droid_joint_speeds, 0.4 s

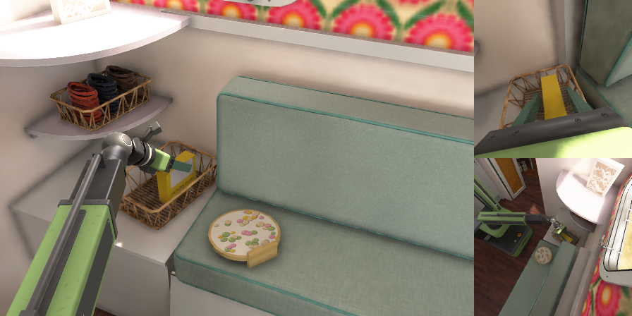R joints -24 123 -37 -53 50, 828 212 113, 75 -20 -64, -24 -97 2, 62. Torso joints 154. Camera -13 -311 836, 76 30 -58, 38 -92 2

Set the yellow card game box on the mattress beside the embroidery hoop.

[0.06, 0.026, 0.29, -0.06, -0.21, 0.49, 0.000]
